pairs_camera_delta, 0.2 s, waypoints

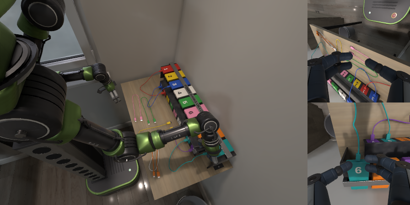R 262 251 741, 10 52 85, -38 -77 52, 25, tips 0 -22 129, 12 20 130, -12 20 131. L -232 -11 976, 39 81 43, -28 -34 90, 25, tips 0 22 130, 12 -20 130, -12 -21 131. Base. Camera 910, 1 -58 -82

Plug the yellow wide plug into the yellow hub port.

R: position x=-1 y=-3 z=-4 rotation rx=-2.1 ry=-0.4 rz=+4.0 thumb thumb_x=+0 thumb_y=+0 thumb_z=+0 index index_x=+0 index_y=+0 index_z=+0 middle middle_x=+0 middle_y=+0 middle_z=+0 | L: position x=+0 y=+0 z=+0 rotation rx=-0.1 ry=+0.0 rz=+0.0 grip=+1 thumb thumb_x=+0 thumb_y=+0 thumb_z=+0 index index_x=+0 index_y=+0 index_z=+0 middle middle_x=+0 middle_y=+0 middle_z=+0 | base forward=+0 left=+0 turn_left=+0.0
